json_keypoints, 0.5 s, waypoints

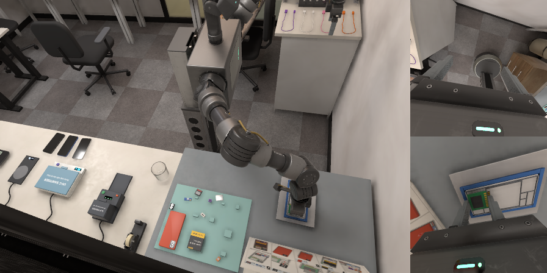R 481 -577 46, 0 0 -100, 2 100 0, 40. L 560 303 301, 0 0 -100, 0 -100 0, 110. Base. Camera 363 -984 1128, -26 52 -81, 96 25 -14
{"right": {"points": [481.2, -576.1, 165.8, 480.4, -606.7, 45.9, 481.9, -546.4, 45.7]}, "left": {"points": [560.0, 303.2, 421.5, 560.1, 238.2, 301.5, 560.0, 368.2, 301.5]}, "base": [0.0, 0.0, 0.000]}

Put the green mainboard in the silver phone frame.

{"right": {"points": [480.0, -576.7, 157.7, 479.4, -605.5, 37.8, 480.3, -548.7, 37.6]}, "left": {"points": [559.9, 303.2, 421.5, 560.0, 238.2, 301.5, 560.0, 368.2, 301.5]}}
